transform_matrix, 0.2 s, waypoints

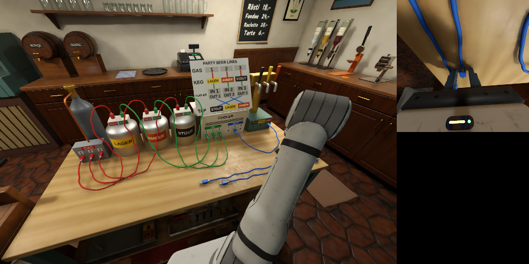R 395 -533 815, 2 -50 -86, 100 3 1, 27. Base. Camera 8 129 1396, 78 -20 -60, -24 -97 0
matrix: -0.022 1.000 0.019 0.395 0.865 0.028 -0.502 -0.533 -0.502 0.006 -0.865 0.815; gripper: 0.027
base: 0.000 0.000 0.000

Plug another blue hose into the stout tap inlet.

matrix: -0.029 0.999 0.020 0.395 0.861 0.036 -0.507 -0.534 -0.507 0.003 -0.862 0.814; gripper: 0.000
